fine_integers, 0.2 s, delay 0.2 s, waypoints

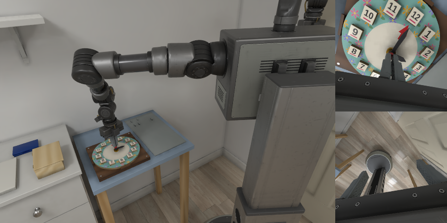R 453 -358 487, 0 0 -100, 0 -100 0, 110. L 234 654 77, 0 0 -100, 72 -69 0, 4. Camera -621 376 755, 86 -1 -50, -3 -100 -4
45333,-35804,48713,31416,-5,3,11000,23402,65441,7678,28888,12326,38,375

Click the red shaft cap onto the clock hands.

45368,-35783,48689,31413,-10,1,11000,23421,65435,6078,28892,12310,34,688
